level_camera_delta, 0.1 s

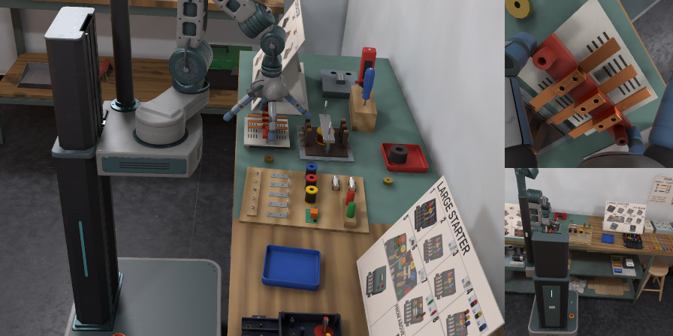R 100 950 1684, 0 100 1, -13 -1 99, 154, tips 0 -86 157, 124 0 138, 0 87 157, -125 0 137. Base. Camera 1017, 3 55 83, 100 -6 0

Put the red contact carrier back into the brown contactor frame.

R500500500500500501483t500518504i493500506m500472506r506500506 B500500500
